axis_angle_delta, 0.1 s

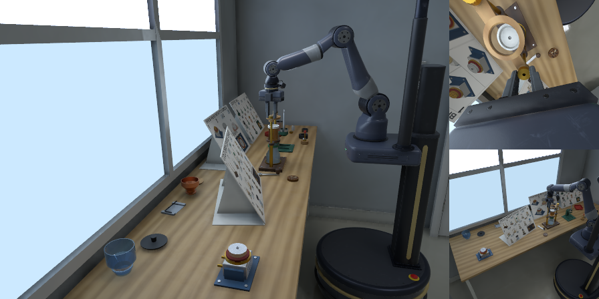R 534 156 1064, 0 0 -100, -97 24 0, 24. Base. Camera 298 1743 1420, 27 -91 -31, -96 -28 -4

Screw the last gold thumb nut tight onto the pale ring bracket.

position: -0.1 0.0 -0.1; rotation: 0.01 0.02 -1.00 27.6; gripper: 0.0
base: 0.0 0.0 0.0
